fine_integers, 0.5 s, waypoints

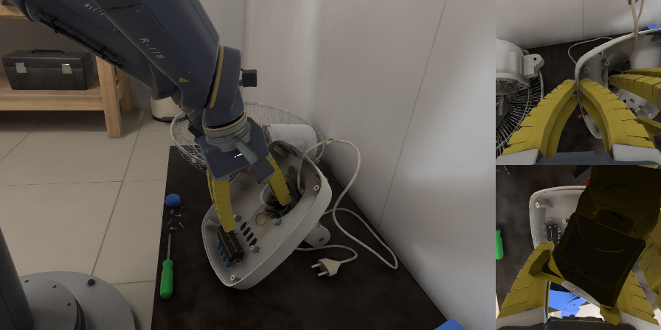R 517 -12 104, 32 9 -94, 91 25 33, 81. L 537 88 147, 72 1 -70, 2 -100 1, 0. Camera 449 -473 432, 10 88 -46, 99 -9 5
51690,-1207,10437,17611,23224,3940,8071,53701,8795,14749,-28929,-313,-12204,22

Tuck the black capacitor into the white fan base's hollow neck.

49521,-1685,9858,17629,23244,3902,8031,53679,8799,14742,-28928,-271,-12195,22
